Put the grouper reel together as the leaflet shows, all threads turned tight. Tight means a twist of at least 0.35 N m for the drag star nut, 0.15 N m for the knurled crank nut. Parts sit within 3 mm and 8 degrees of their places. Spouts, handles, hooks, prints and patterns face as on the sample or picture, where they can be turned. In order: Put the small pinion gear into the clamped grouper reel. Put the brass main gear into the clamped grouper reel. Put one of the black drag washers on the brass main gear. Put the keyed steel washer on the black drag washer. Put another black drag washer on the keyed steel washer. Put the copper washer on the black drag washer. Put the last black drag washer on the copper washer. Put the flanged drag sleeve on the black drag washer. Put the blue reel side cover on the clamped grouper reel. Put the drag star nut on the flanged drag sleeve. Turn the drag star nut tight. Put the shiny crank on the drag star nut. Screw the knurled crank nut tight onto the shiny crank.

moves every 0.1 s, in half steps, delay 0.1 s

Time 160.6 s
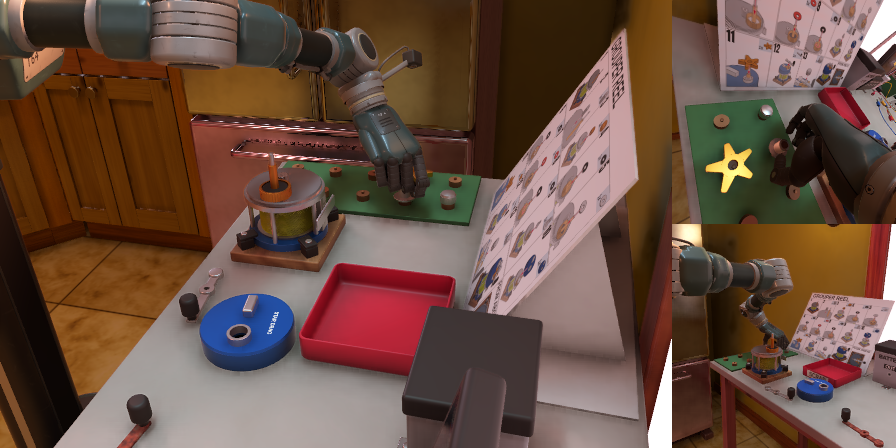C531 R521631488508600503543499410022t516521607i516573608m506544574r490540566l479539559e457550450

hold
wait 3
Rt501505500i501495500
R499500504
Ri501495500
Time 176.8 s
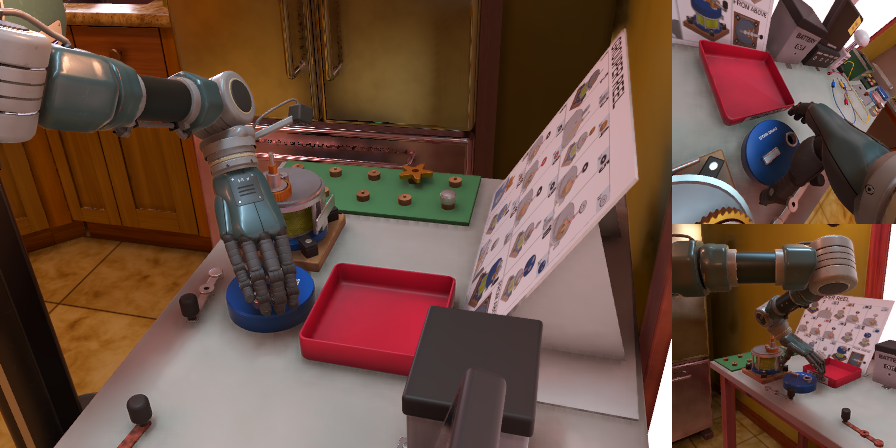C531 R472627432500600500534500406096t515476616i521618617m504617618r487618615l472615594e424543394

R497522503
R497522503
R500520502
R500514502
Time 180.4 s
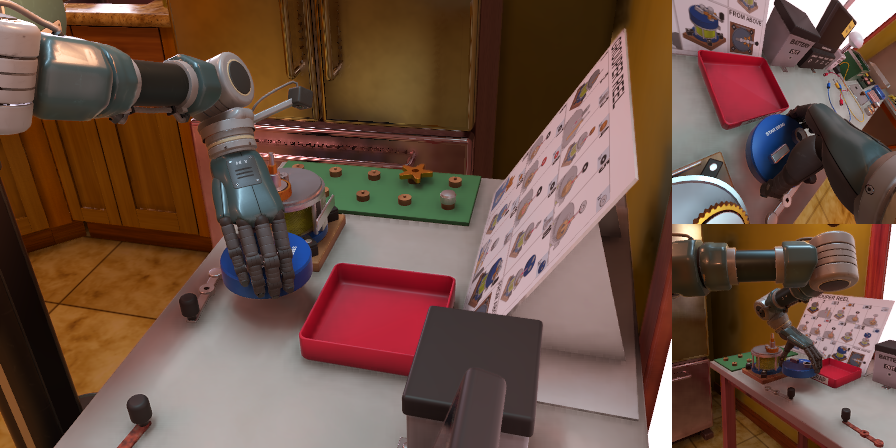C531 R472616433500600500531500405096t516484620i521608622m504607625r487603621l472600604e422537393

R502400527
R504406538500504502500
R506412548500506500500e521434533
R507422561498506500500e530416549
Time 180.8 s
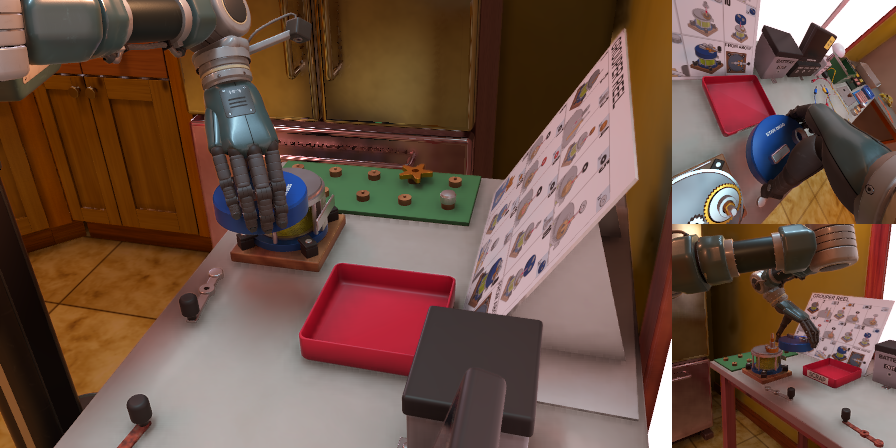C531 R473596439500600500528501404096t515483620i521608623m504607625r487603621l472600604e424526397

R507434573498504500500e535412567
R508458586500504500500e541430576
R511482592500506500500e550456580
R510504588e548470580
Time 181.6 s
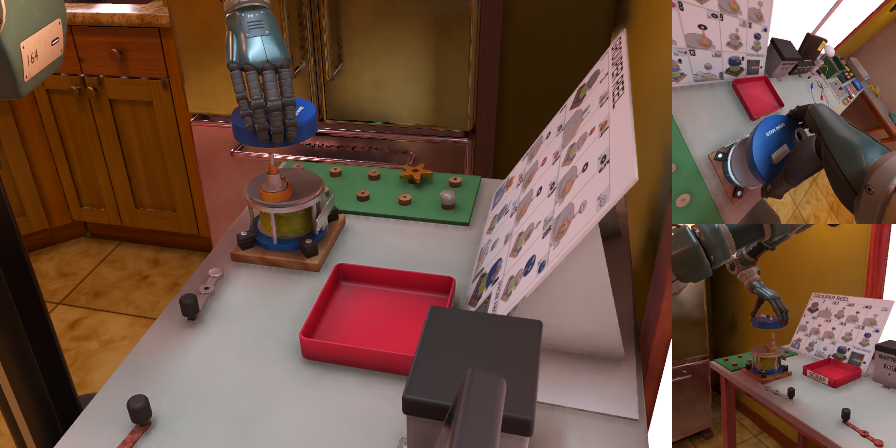C531 R477589468500600499522499402096t515483620i521608623m504607625r487603621l472600604e440510425

R499512506
R499506504
Rr501494501
hold
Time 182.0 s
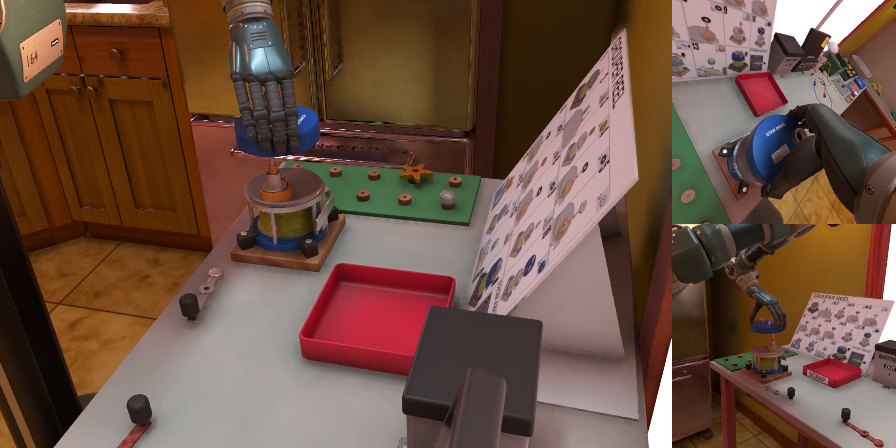C531 R477591469500600500522500402096t515483620i521608623m505607625r487603622l472600604e441511425

R498498502
hold
hold
Rt498512502i498488503
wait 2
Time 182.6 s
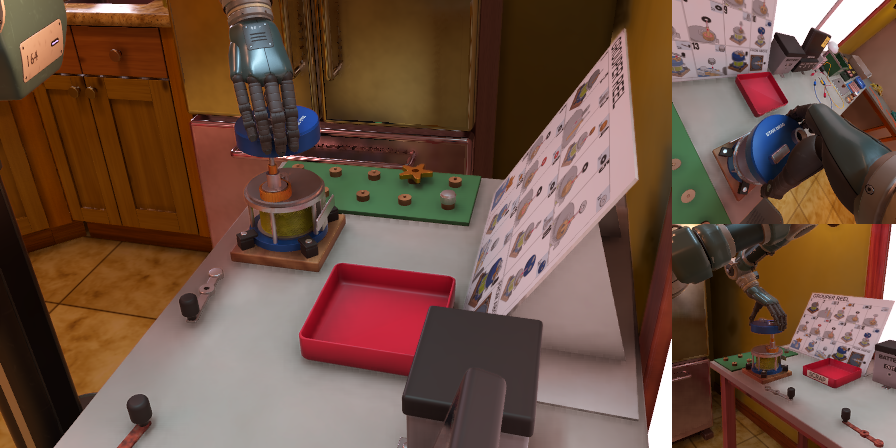C531 R477591468500600500522500402096t516483620i521607623m505606625r488602622l472600604e441511425

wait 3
R498506502
R498516502
R498524502500502500500
R498530502
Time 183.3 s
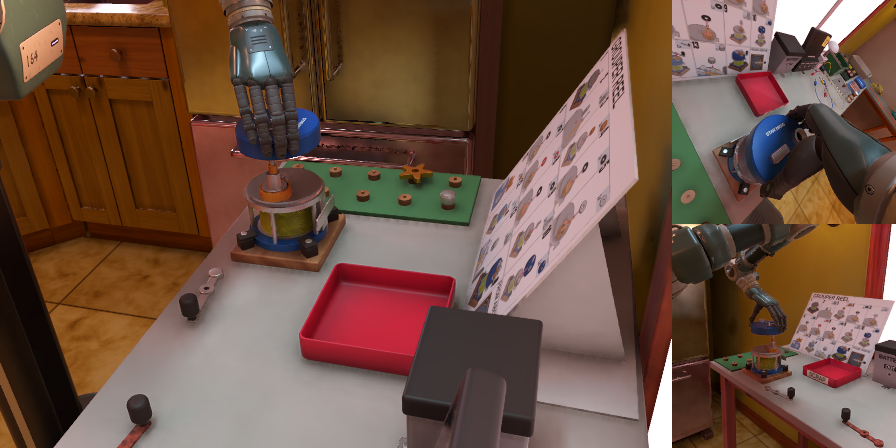C531 R477593468500600500522500402096t516483620i521607623m505606625r488602622l472600604e442513425

R498532500
R498532502500502500500
R498530502
R500526502
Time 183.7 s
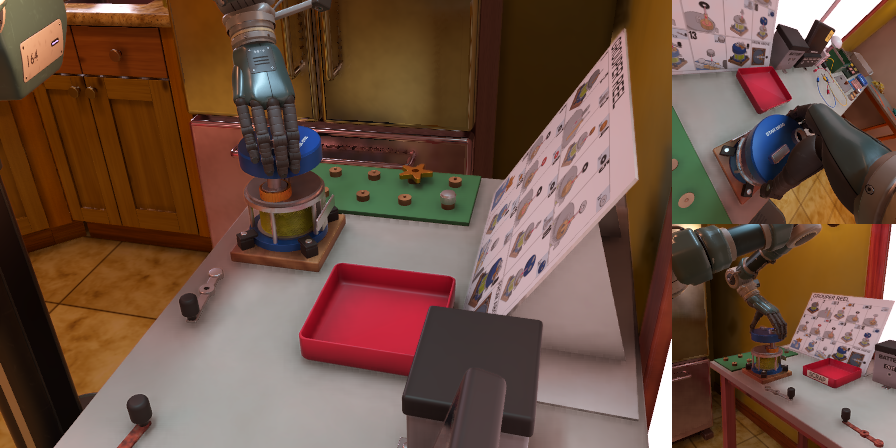C531 R477600468499600500520501402096t516483620i521607623m505606625r488602622l472600604e444517426

R498518502
R498510502
R497504503
hold
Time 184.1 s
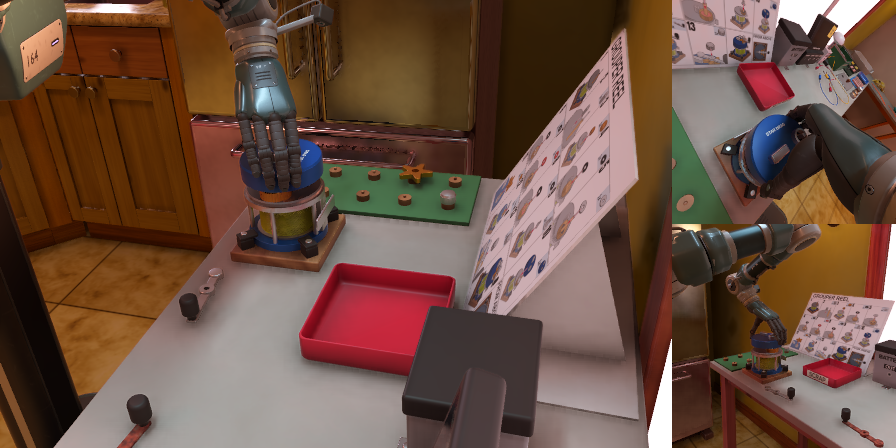C531 R477604468499600500520500402096t516483620i521607623m505606625r488602622l472600604e445519426

Rt497513503i499490503m500484502
hold
hold
R498500502
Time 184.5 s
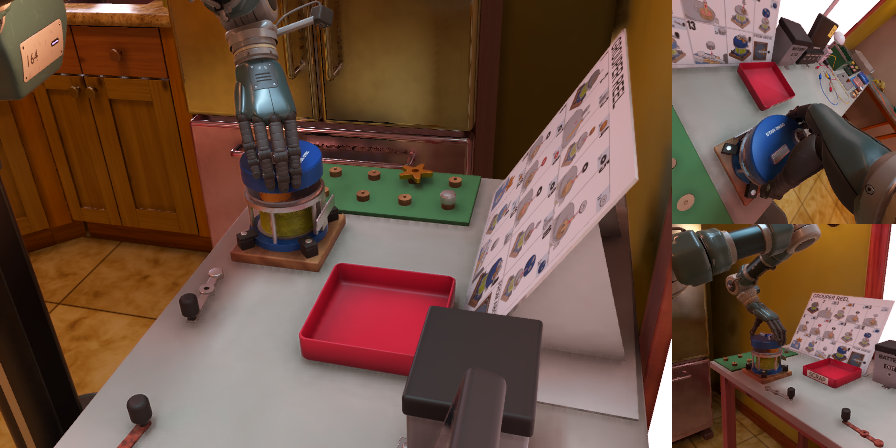C531 R477604468500600500520500402096t516482620i521607623m504606626r488602622l472600604e445519426

R498502502
R500504502
R500504502
R498504502
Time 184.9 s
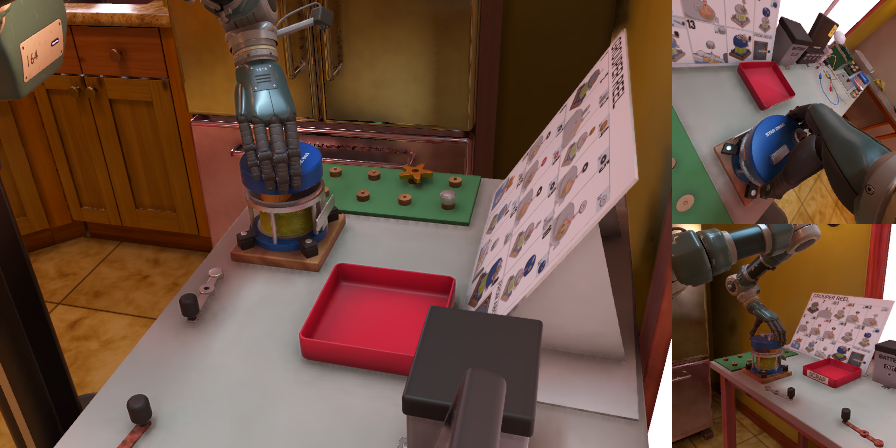C531 R477605468499600500520500402096t516482620i521607623m504606626r488602622l472600604e445519426

R498502502
R498502502
R498504502
R499506504
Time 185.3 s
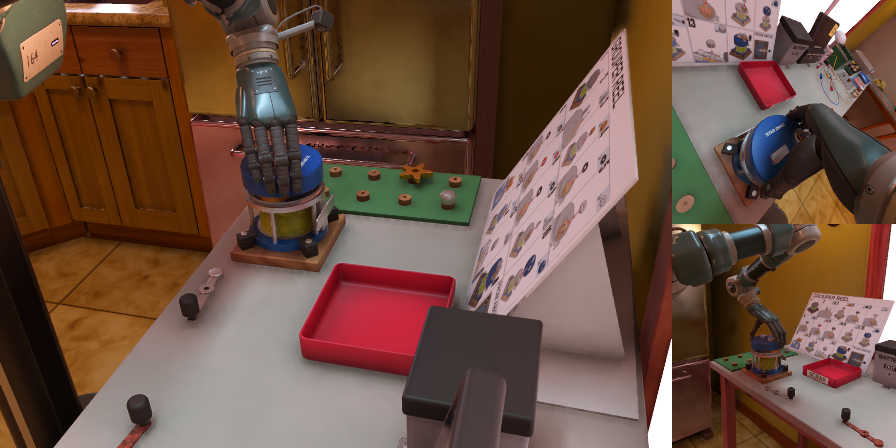C531 R477606468500600500520500402096t516482620i521607623m504606626r488602622l472600604e445520426

R499506504
R500506502
R498506502
R498504502
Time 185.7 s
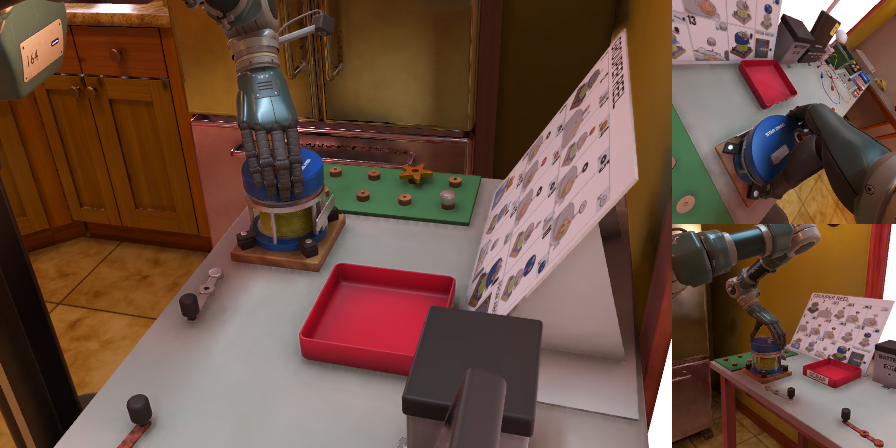C531 R477608468500600500520500402096t516482620i521607623m504606626r488602622l472600604e446521426

R498504502
R498504502
R497504503
R497504503
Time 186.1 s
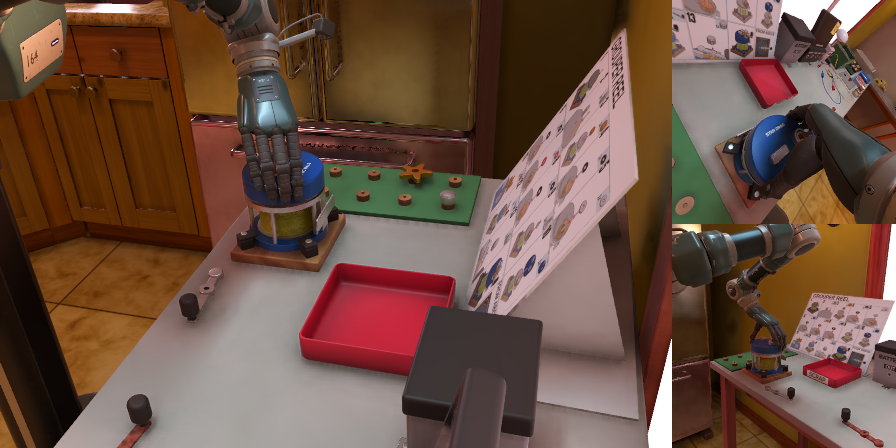C531 R477609468499600500520500402096t516482620i521607623m504606626r488602622l472600604e446521427

R498504502
R498504502
R498504502t496514503m501486501
hold
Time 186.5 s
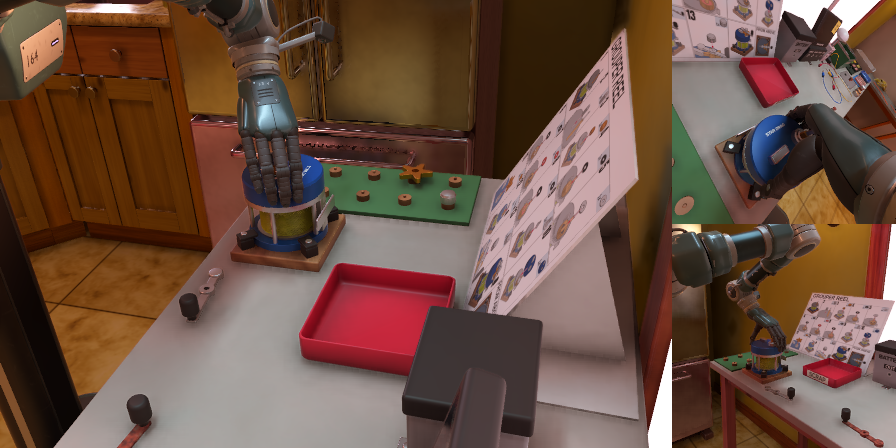C531 R477610468500600500520500402096t516482620i521607623m504606626r488602622l472600604e447522427

R498498502
R500498502
hold
hold
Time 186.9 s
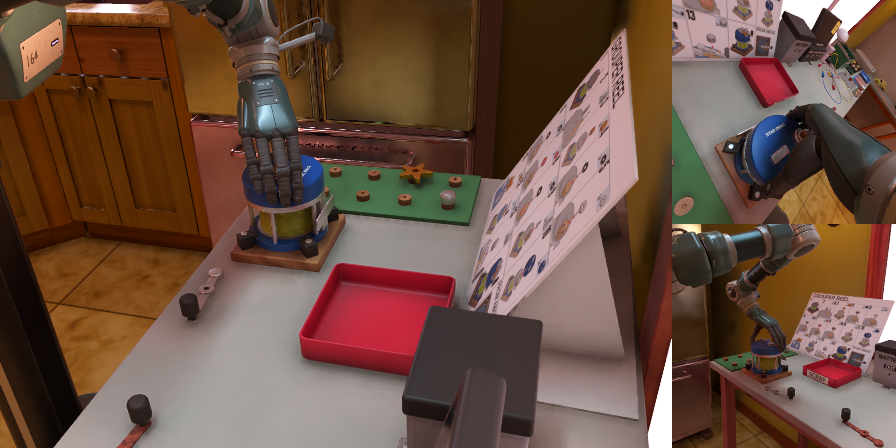C531 R477610468500600500520500402096t516482620i521607623m504606626r488602622l472600604e447522427

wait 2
Rt497512503i500491503m501488501r501496501l500499501
R498496502t499505501i500496501m500495500r500498500l500501500
R498492502t500499500i500500499m500501500r500501500
R499488504t500499499i499501499m500501499r500501500l500501499
R503476507498498500500t500498499i500502499m500502499r500502500l500503498
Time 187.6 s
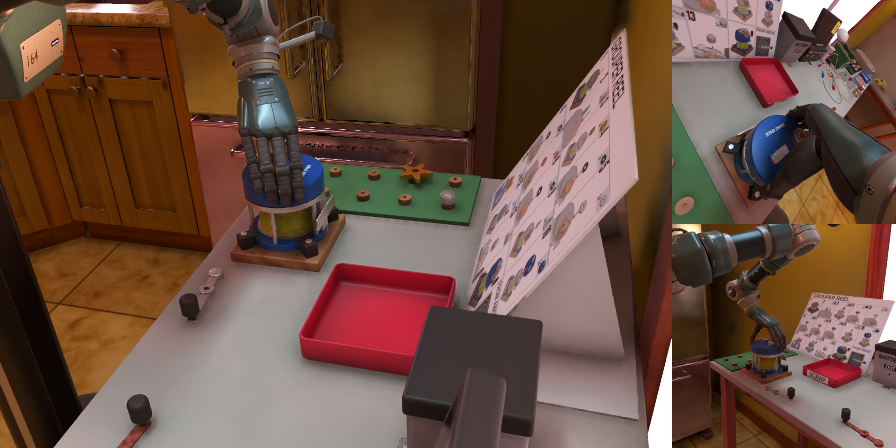C531 R477609468500600500520500402096t516481620i521608622m504607625r487603622l472601604e446521427

R508464510498494500500t500498498i500502499m500502499r500502500
R514458513500488500500t500497498i500505497m500505497r500505499l500506496
R515458516500486500500i500505497m500508495r500511495l500508495
R517460516500484500500t499499499i500505497l500508494
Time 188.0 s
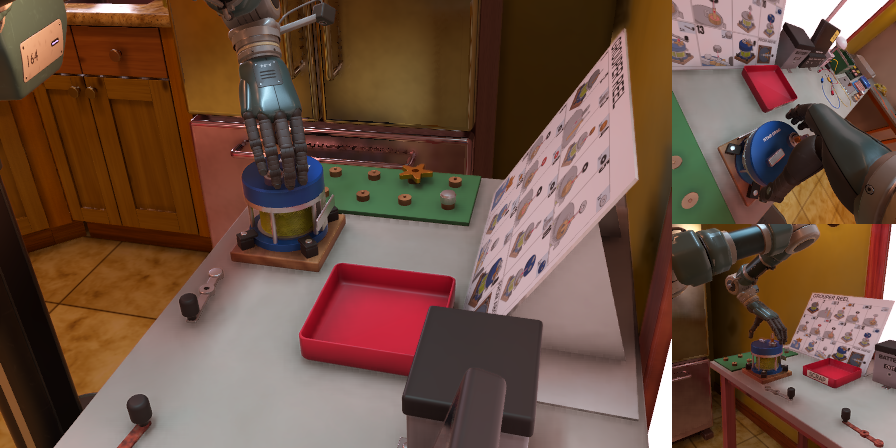C531 R480602470500600500526500403096t516478618i521612620m504611623r487607621l472605601e445517427

R519458518500482500500r500508495l500506496
R521458519500484498500i500502499l500504497
R519460518500486498500i500501500
R515468516
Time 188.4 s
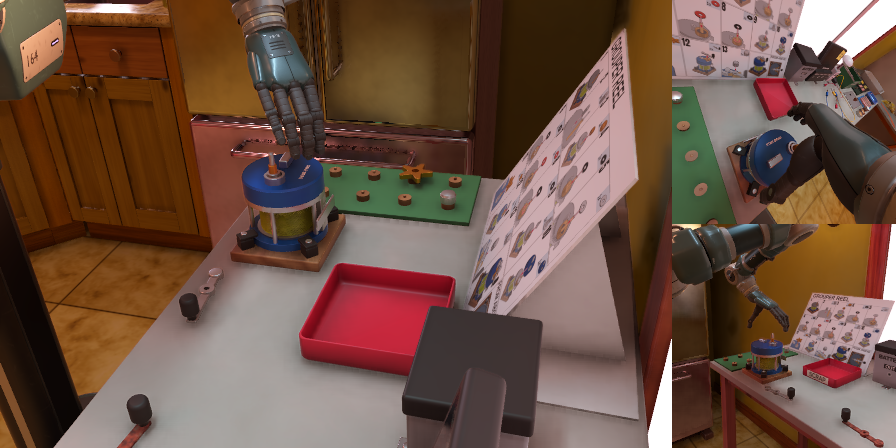C531 R484593473500600500537500407096t515478617i521616618m504617620r487617616l472613596e443513428

R510478512500496500500
R505488507
hold
hold
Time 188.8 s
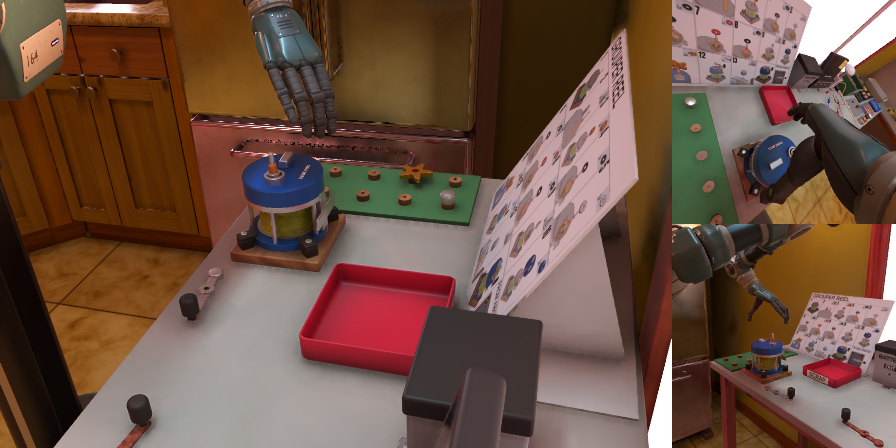C531 R486589475500600500540500408096t515478617i521616618m504617620r487617615l472614595e443512429

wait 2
Rt500502502i501497502m501498501r500491503l500499501
Rt502505504i502494505m501495503r500465502l501479510
Rt501509505i502491505m502492504r502429476l505444506
Rt500509504i502492504m502492504r502435457l507429478
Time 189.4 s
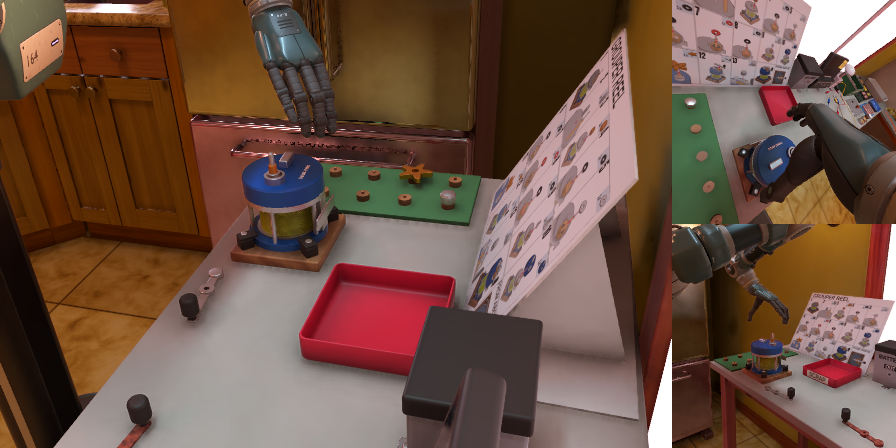C531 R486589475500600500540500408096t516480620i523613621m505614621r487593619l472601603e443512429

Rm501494503r503464452l505450457
Rr502491474l503480462
hold
Rr500500495l501500494
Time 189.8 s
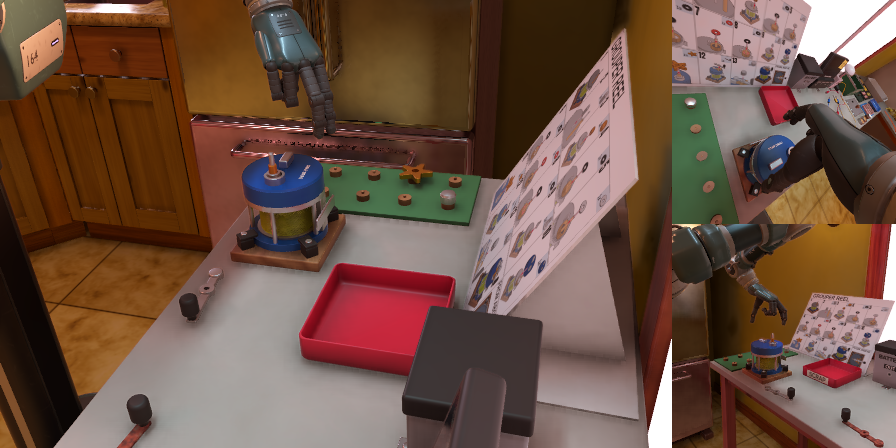C531 R486589475500600500540500408096t515488623i524606624m506606625r490540570l478539565e443512429

Rl501500496
Rr500500498l500500498
Rt500508501i500492501m500497500r500500499l500500498
R500494502t500514501i500487501m500491500l500500499
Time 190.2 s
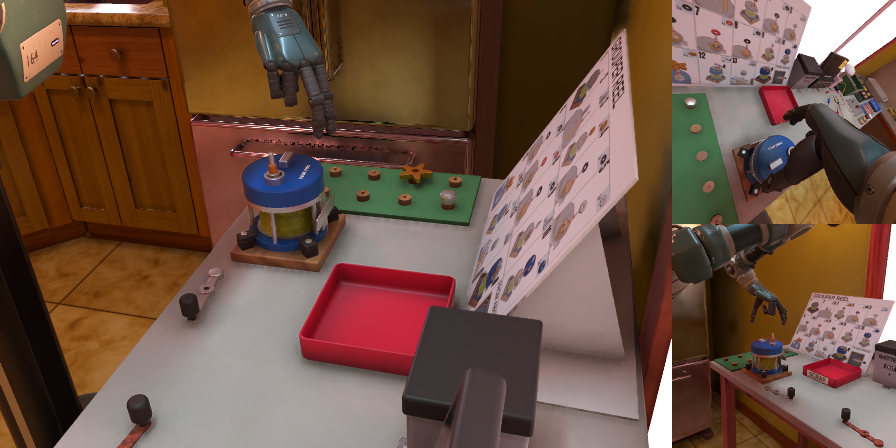C531 R486589475500600500540500408096t515488623i524606624m506606625r490540567l479539561e443512429

R501488504t500517501i500485501m500488500
R512490513498496500500t500515500i500487500m500488500
R524500523498492500500t500507500i500488500m500488500
R536514532500484500500t500506500i500494500m500488500
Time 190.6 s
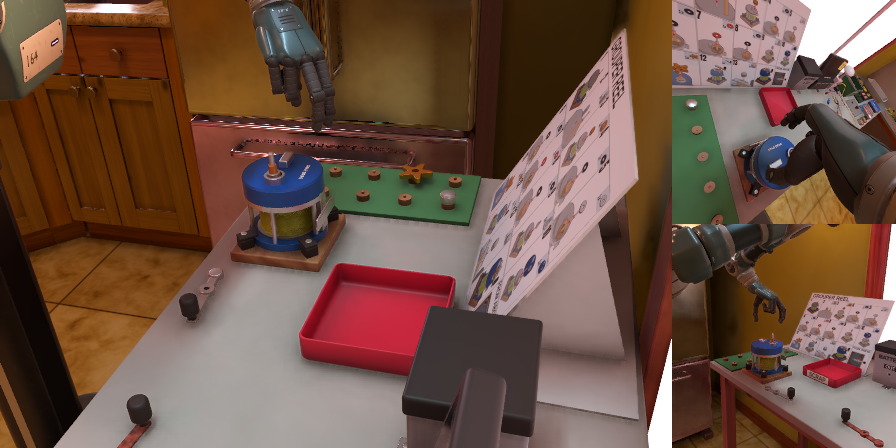C531 R488588476500600500541500409068t515507624i524587625m506593625r490540566l479539560e444512431

R543526536500476500500t500504500i500499500m500499500
R550538542500468500500t500512500i499496500m500499500r500500498l500500499
R555548547500464500500t500502500i500498500m500497500r500500499l501500500
R559552548500462498500t500506500i500496500m500494500l500500499
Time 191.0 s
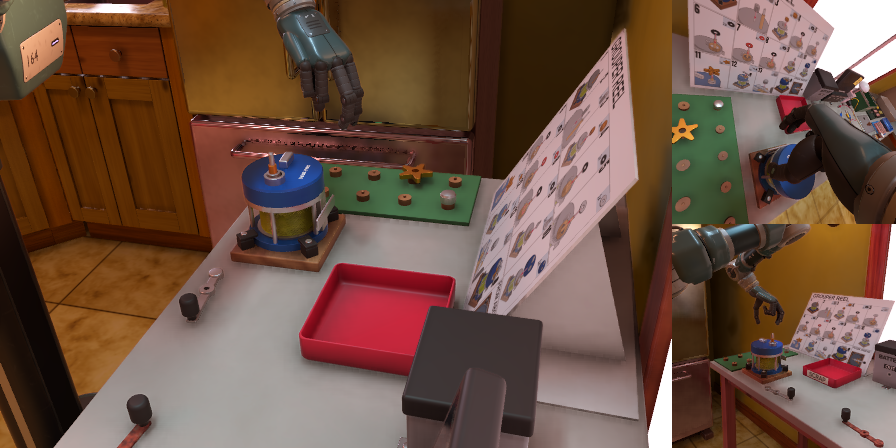C531 R498594484499600500558500418054t515515624i524582625m506587625r490540565l479539559e449517437

R559554548500462498500t500496500i500501500r500500501l500500501
R557554547500462498500i500501500
R555556547500460498500e522558523
R554558544500460498500e520564521
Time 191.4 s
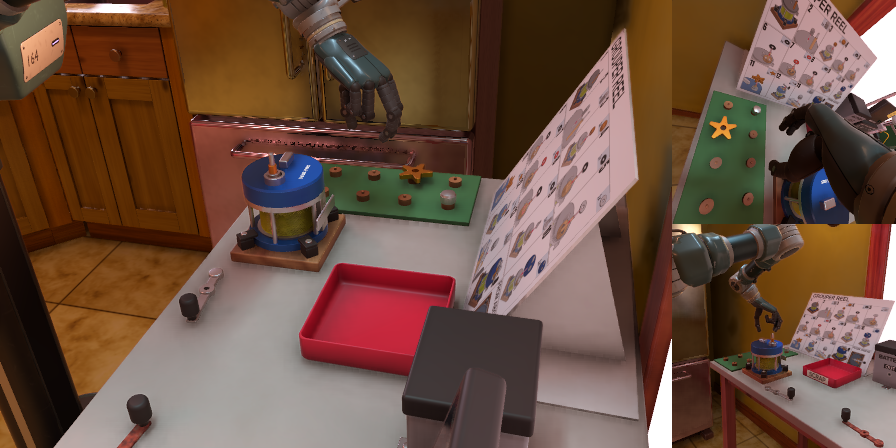C531 R511606493500600500578500437053t515513624i524581625m506582625r490540566l479539560e454527443

R554560542500462498500e517562524
R550560542500464498500
R545558538500466498500
R536554530500472498500
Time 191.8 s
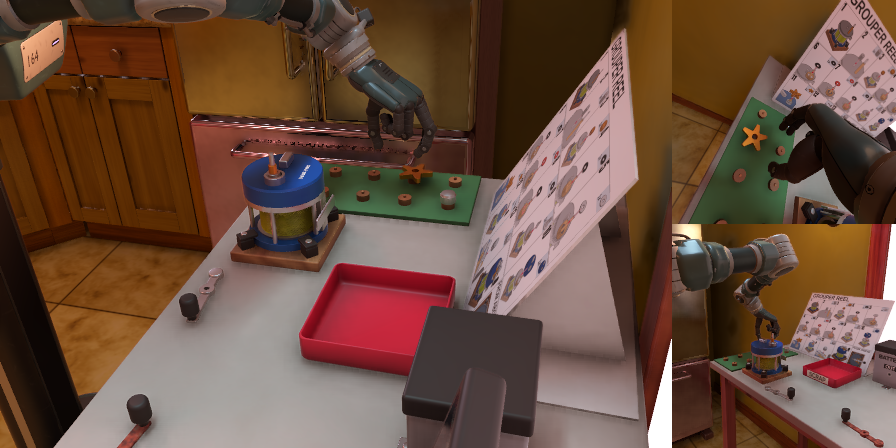C531 R522619502500600499592500461054t515513624i524582625m506582625r490540566l478539560e457538449

R527548524500480498500
R515538514
R505530507
R500520502
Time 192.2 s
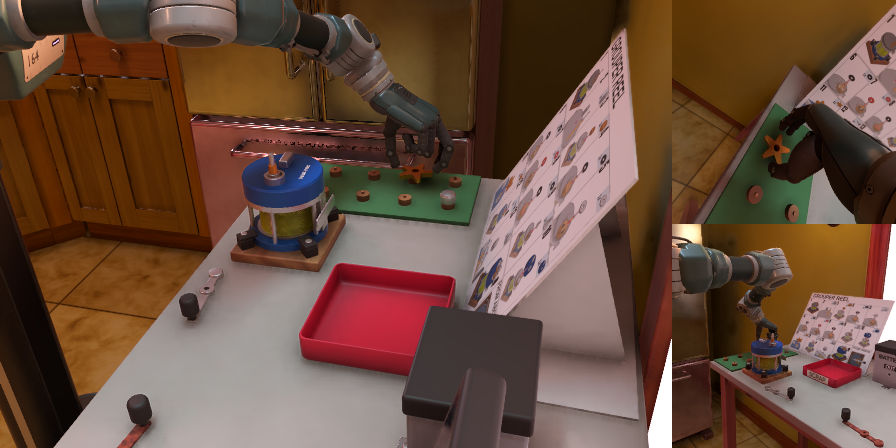C531 R528628506500600500596500472054t515513624i524582625m506582625r490540566l478539560e458545453

R498510502500498500500
hold
R498500502500500500500
hold
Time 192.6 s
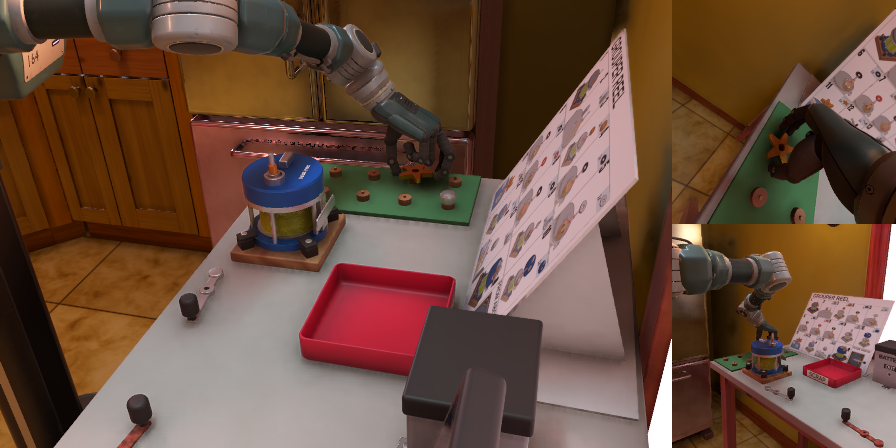C531 R528630506500600500596500472054t515513624i524582625m506582625r490540566l478539560e458546453

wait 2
Rt500505500i500495500m500495500
R500498502500502500500
Rt500505500i500495500m500495500
Rt500504500i500495500m500495500
R498500502t500503500i500495500m500495500
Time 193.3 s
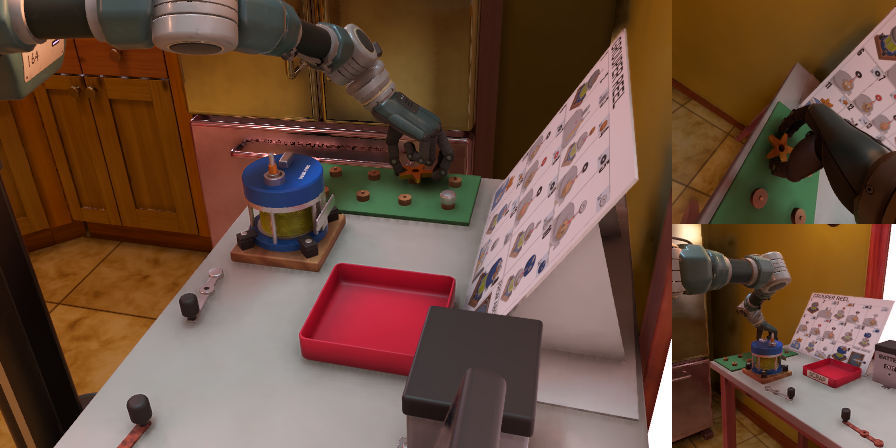C531 R528630506500600500596500472044t515517624i524576625m506576625r490540566l478539560e458546453

Rt500503500i500495500m500495500
Rt500504500i500496500m500495500
Rt500499500i500496500m501500500
Ri500496500m500501500
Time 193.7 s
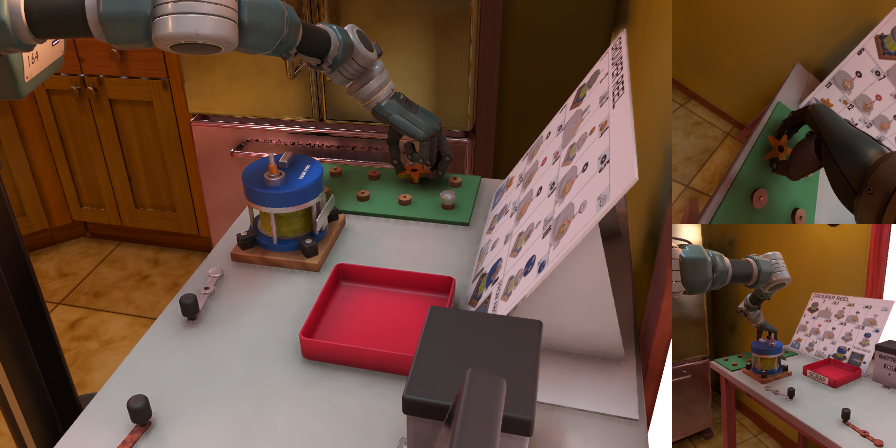C531 R528630506500600500596500472037t515519624i524571625m506572626r490540566l478539560e458546453

Ri500495500
Ri500495500
Ri500495500
Ri500495500
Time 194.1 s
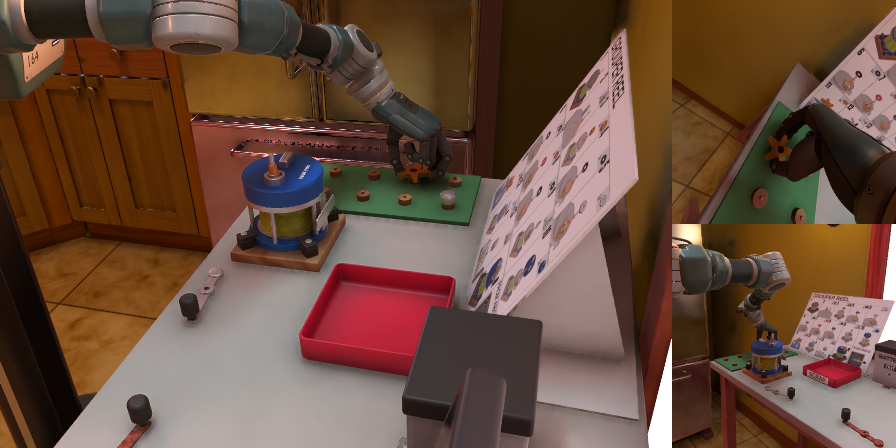C531 R528630506500600500596500472037t515518624i524566625m506573626r490540566l478539560e458546453

R498498502i500494500
R498492502i500494500
R498486502i500494500
R493476496500498500500i499493499
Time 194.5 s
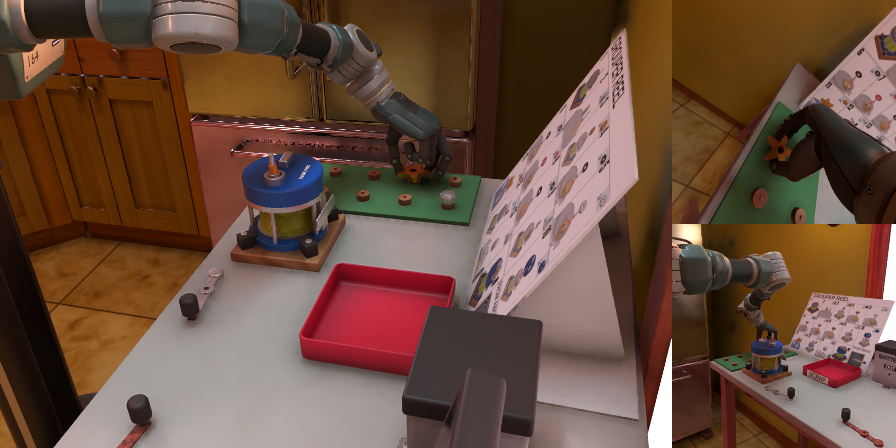C531 R528630506500600500596500471034t515517624i524560626m506573626r490540566l478539560e458545453

R484466490500496500500i499493499
R470454477500488500500i499493500
R454450466500478500500t500506499i500498499m500498499l500500499e482466422
R441444452500470500500t501513498i499496497m500495498r500500498l500500498e469472395
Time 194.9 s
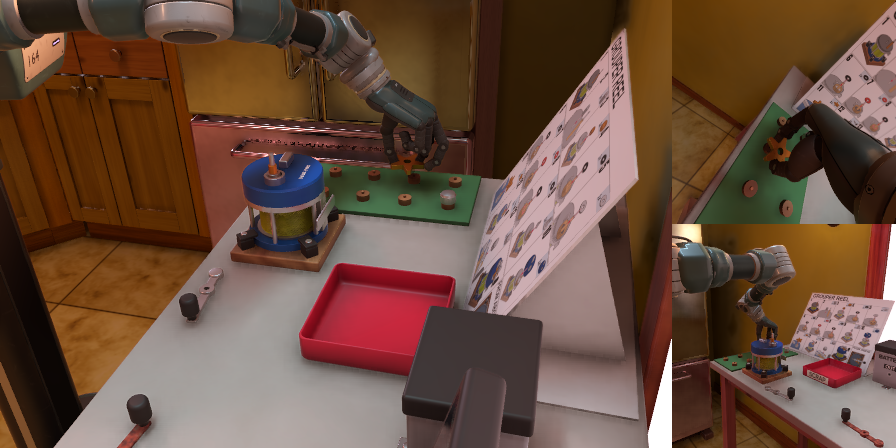C531 R524622503500600500597500478033t515516624i524555627m506573626r490540566l478539560e456538442

R430440444500466500500t502520497i498493496m500492498r500500497l501500497
R425440439500464500500t502519497i498491496m500492498
R425442441500464500500i497490496m500491498r500500497l501501497
R423446440500464502500i497488496r500500497
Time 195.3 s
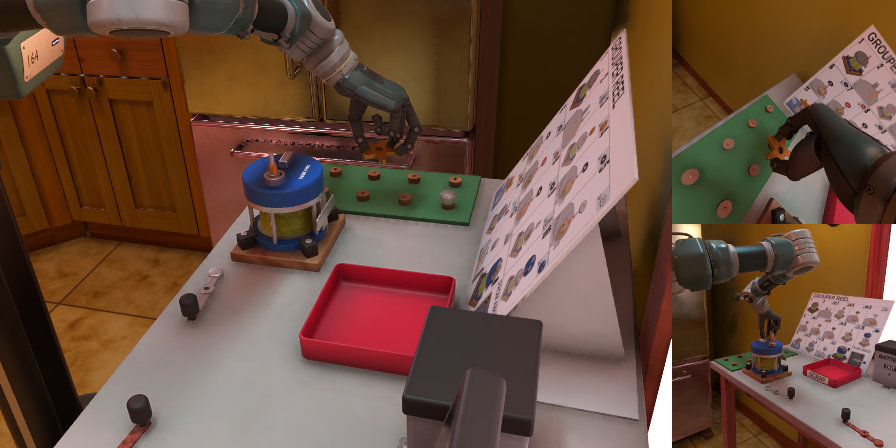C531 R509610490501600500600499502027t514521624i525557626m506569624r490540563l479539557e445530419

R421448438500462502500i497486495m500497499l501501498
R421450438500462502500i497486495r500500497l500500498
R422452436500464502500
R423458438500466502500t504516496r500501497l500500498
